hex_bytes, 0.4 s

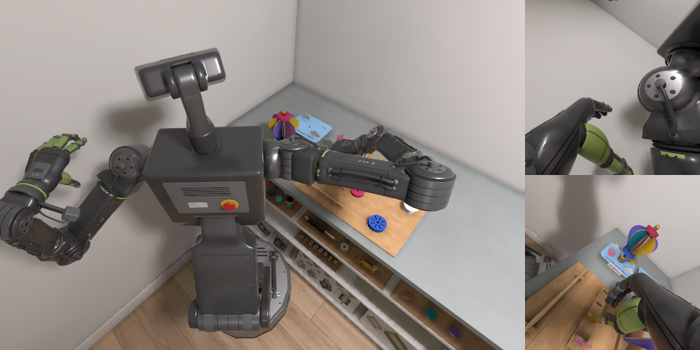R 252 789 655, 0 100 2, -78 -1 63, 13, tips 15 33 125, 23 61 125, 7 61 125, -10 40 66, -21 39 60. L -503 506 451, -14 71 69, -18 66 -73, 96, tips 15 12 123, 21 -106 124, 4 -106 125, -13 -107 122, -28 -104 102. Base. Camera 879, -3 79 62, 100 4 0

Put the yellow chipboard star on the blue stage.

81C76DA0A80D80E8D8DDA8008008008008008008008008008008008008008008007FF7FC804800800800000800800800800800800800800800800800800800800800800800800
